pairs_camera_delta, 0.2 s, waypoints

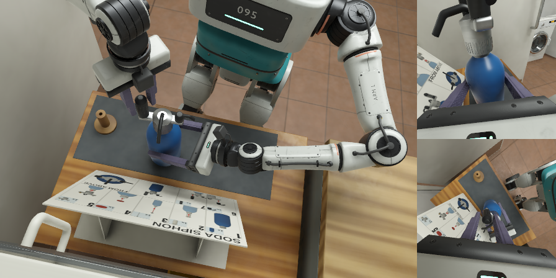R -147 -78 701, -9 38 92, 81 -51 29, 38. L -130 -3 882, -90 -19 39, 35 -85 39, 93. Base. Camera 931, 10 -38 -92

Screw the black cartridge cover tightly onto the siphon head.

R: position x=+0 y=-1 z=+0 rotation rx=+0.1 ry=-0.5 rz=+0.1 grip=-38 | L: position x=+0 y=-1 z=+0 rotation rx=+0.0 ry=+0.0 rz=+0.1 grip=-7 | base forward=+0 left=+0 turn_left=+0.0
